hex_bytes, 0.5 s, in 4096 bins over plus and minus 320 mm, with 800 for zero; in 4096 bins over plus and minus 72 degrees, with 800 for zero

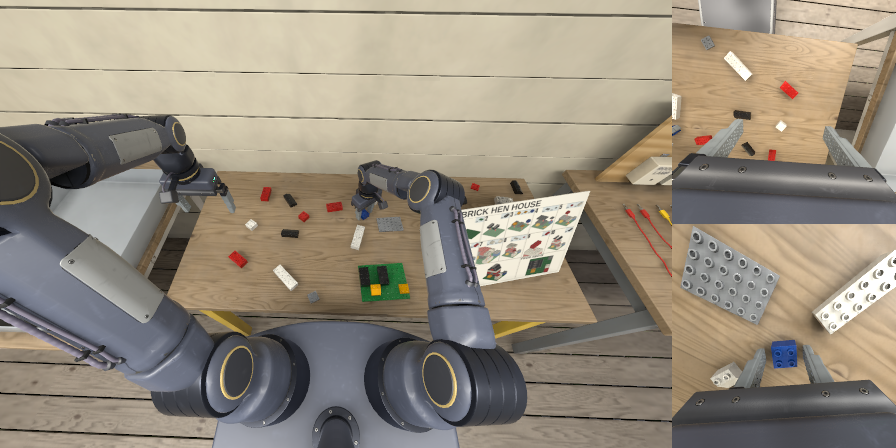R 113 816 590, 0 100 0, -80 0 -60, 50. L -333 527 400, 0 100 0, -100 0 2, 110. Base. Camera 834, 0 84 55, 100 0 0

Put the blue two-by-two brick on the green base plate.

7FF8037FF8087F97FFFFC800800800800800800000800800800
